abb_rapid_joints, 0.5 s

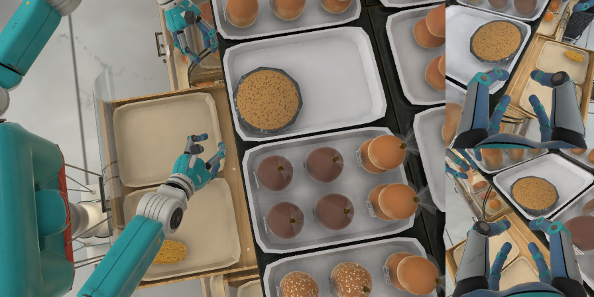R joints 139 29 -126 93 129 -6 154, 532 79 489, 52 60 -60, 31 -79 -53, 44, tips 0 -29 123, 29 0 123, 0 29 123, -28 0 123. L joints 62 70 -30 81 -68 78 -86, 552 324 478, 35 -65 -68, -47 -75 47, 50, tips 0 32 123, 31 0 123, 0 -31 123, -31 0 123. Torso joints 677. Camera 530 -70 1310, 4 17 -98, 99 -17 1
T_ROB_R: MoveAbsJ [139.2,29.0,-126.5,92.6,129.1,-6.0,154.3], vmax, fine, tool0;
T_ROB_R: g_MoveTo 44.1;
T_ROB_R: Set_thumb [0.0,-28.6,123.5];
T_ROB_R: Set_index [28.6,0.0,123.2];
T_ROB_R: Set_middle [0.0,28.9,123.3];
T_ROB_R: Set_ring [-28.4,0.0,123.3];
T_ROB_L: MoveAbsJ [61.9,70.0,-30.3,81.5,-67.8,78.5,-86.1], vmax, fine, tool0;
T_ROB_L: g_MoveTo 49.7;
T_ROB_L: Set_thumb [0.0,31.8,123.2];
T_ROB_L: Set_index [31.0,0.0,123.4];
T_ROB_L: Set_middle [0.0,-31.3,123.2];
T_ROB_L: Set_ring [-31.4,0.0,123.1];
Set_torso [677.4];

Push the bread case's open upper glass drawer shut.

T_ROB_R: MoveAbsJ [144.5,28.3,-130.6,97.3,130.6,-2.8,157.7], vmax, fine, tool0;
T_ROB_R: g_MoveTo 43.9;
T_ROB_R: Set_thumb [0.0,-29.1,123.4];
T_ROB_R: Set_index [28.9,0.0,123.1];
T_ROB_R: Set_middle [0.0,28.8,123.4];
T_ROB_R: Set_ring [-28.5,0.0,123.1];
T_ROB_L: MoveAbsJ [59.8,73.1,-28.7,85.8,-66.5,77.6,-84.0], vmax, fine, tool0;
T_ROB_L: g_MoveTo 50.2;
T_ROB_L: Set_thumb [0.0,31.9,123.2];
T_ROB_L: Set_index [31.5,0.0,123.5];
T_ROB_L: Set_middle [0.0,-31.9,123.3];
T_ROB_L: Set_ring [-31.7,0.0,123.4];
